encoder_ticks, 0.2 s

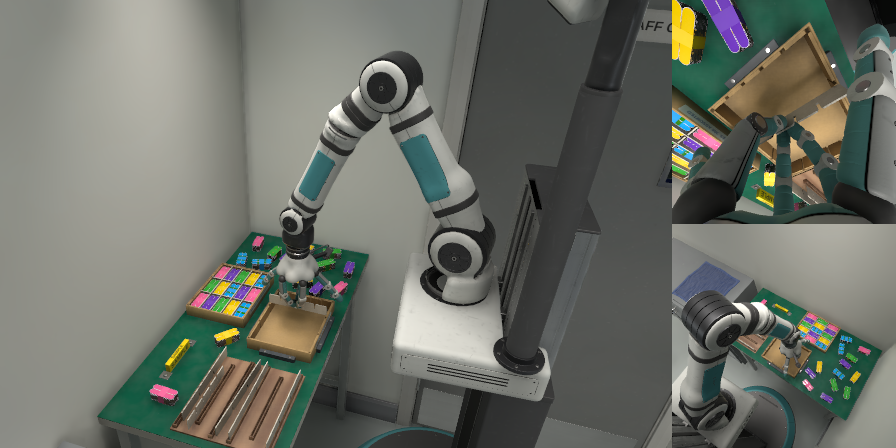R joints 13 25 131 1 24 -101, 438 -88 62, 0 0 -100, 6 100 0, 3, tips 0 -7 146, 106 -35 136, 7 8 147, -7 8 147, -105 -34 135. Torso joints 684. Base. Camera 144 918 917, 17 -84 -51, -97 -22 4
2201,2338,3533,2057,2320,901,3,0,-7,146,106,-35,136,7,8,147,-7,8,147,-105,-34,135,684,0,0,2048

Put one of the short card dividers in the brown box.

2198,2343,3534,2042,2311,913,0,0,-5,145,105,-35,135,4,5,145,-4,5,145,-106,-34,135,684,0,0,2048
